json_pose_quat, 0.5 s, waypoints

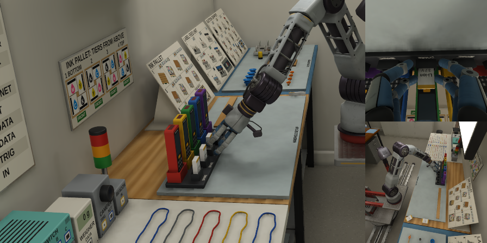R 789 438 860, 69 0 -73, 0 100 0, 51, tips 18 -34 146, 18 34 147, -18 24 144, -18 -25 144. Base. Camera 411 1988 1506, 28 -90 -33, -96 -26 -11
{"arm": {"position": [0.789, 0.438, 0.860], "rotation": [0.370, -0.001, 0.929, 0.000], "gripper": 0.051, "thumb": [0.018, -0.034, 0.146], "index": [0.018, 0.034, 0.147], "middle": [-0.018, 0.024, 0.144], "ring": [-0.018, -0.025, 0.144]}, "base": [0.000, 0.000, 0.000]}

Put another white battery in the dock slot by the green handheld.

{"arm": {"position": [0.788, 0.437, 0.875], "rotation": [0.370, 0.005, 0.929, 0.002], "thumb": [0.018, -0.033, 0.146], "index": [0.018, 0.032, 0.147], "middle": [-0.018, 0.032, 0.146], "ring": [-0.018, -0.031, 0.146]}, "base": [0.000, 0.001, 0.000]}
